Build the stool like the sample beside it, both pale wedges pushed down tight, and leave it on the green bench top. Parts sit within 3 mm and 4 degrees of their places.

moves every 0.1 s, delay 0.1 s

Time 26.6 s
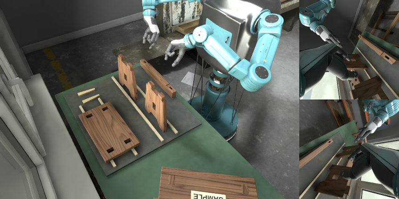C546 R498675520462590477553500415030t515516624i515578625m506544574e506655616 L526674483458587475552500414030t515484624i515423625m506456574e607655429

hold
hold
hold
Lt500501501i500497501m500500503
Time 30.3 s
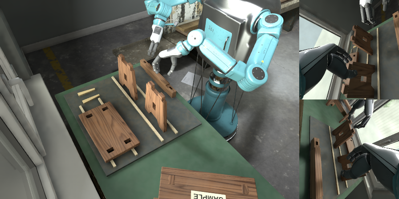C546 R506687519479598498468491406046t515517624i521577625m504578625e508666611 L516675462486597479597510479038t515479624i521428625m504426625e604657432

R504509499499518495500 L493501485505483499500
R505509499499518494500i500501500 L493501485505484499500m500499500
R505509499498518494500 L492501484506484499500
R505510499498518494500 L492501484506483499500
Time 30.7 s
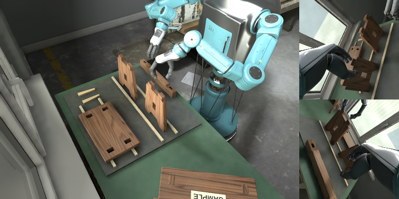C546 R508691519487599500444493418048t515516624i521578625m504578625e509670605 L513676456492599485600509504040t515481624i521426625m504426625e601658433

R504510500499518494500 L493501485506483498500
R504509500500517495500 L493501485505484498500
R504510500499516495500 L494501486505485499500
R504515500499515495500e505509492 L494501487505487499500
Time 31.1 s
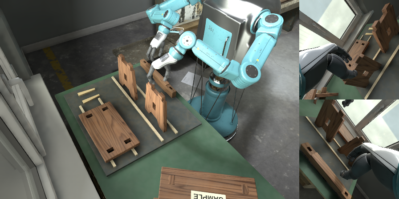C546 R510695519495600501424497435048t515516624i521578625m504578625e511675600 L510677450497600492596505528040t515481624i521426625m504425625e598657435

R503521500499514496500e506510495 L495500488504488499500
R503527500500510497500 L495500489503489499500
R502531500500506498500 L496501490503490500500
R501529500 L496501492503491500500e497495501
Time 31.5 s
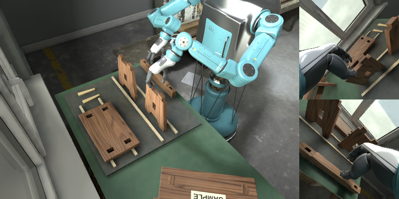C546 R512706519500600500415500447048t515516624i521578625m504578625e515680600 L508677445499600498590502544040t515481624i521426625m504425625e595656437

R500524500 L497501494502493499500e497495501
R500513500 L498500497501496500500
R500505500 L500500499
L500500499500500500500
